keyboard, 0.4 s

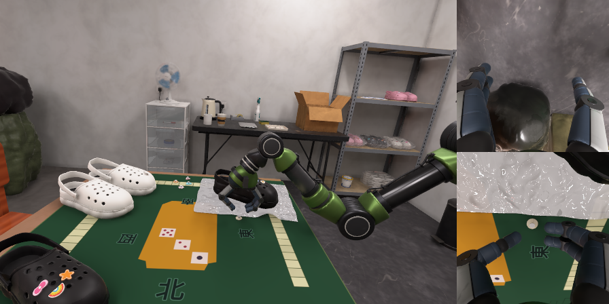R 70 408 703, 0 100 0, 99 0 11, 32, tips 0 -25 129, 12 25 130, -12 24 130. L 207 820 171, -20 98 -1, 98 20 3, 126, tips 0 75 145, 12 -74 147, -12 -74 147. Camera 1192, 2 29 96, 100 -8 0

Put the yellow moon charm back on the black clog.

R> f20
